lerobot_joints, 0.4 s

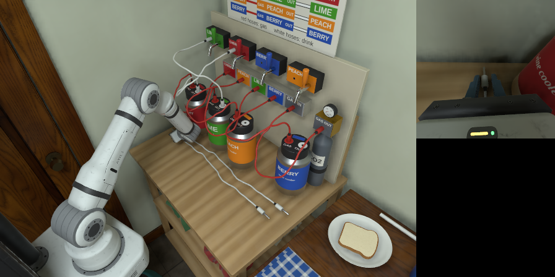R joints -4 54 99 98 46 22, 688 203 25, 36 74 -57, 93 -32 16, 26. Torso joints 491. Base. Camera -83 -614 966, 57 47 -67, 56 -82 -9
{"j1.pos": -3.9, "j2.pos": 54.2, "j3.pos": 98.5, "j4.pos": 98.0, "j5.pos": 46.1, "j6.pos": 22.0, "grip.pos": 24, "t1.pos": 490.6, "forward.pos": 0.0, "left.pos": 0.0, "turn_left.pos": 0.0}

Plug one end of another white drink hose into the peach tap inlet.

{"j1.pos": -3.9, "j2.pos": 55.0, "j3.pos": 98.0, "j4.pos": 98.1, "j5.pos": 46.0, "j6.pos": 21.9, "grip.pos": 0, "t1.pos": 490.6, "forward.pos": 0.0, "left.pos": 0.0, "turn_left.pos": 0.0}
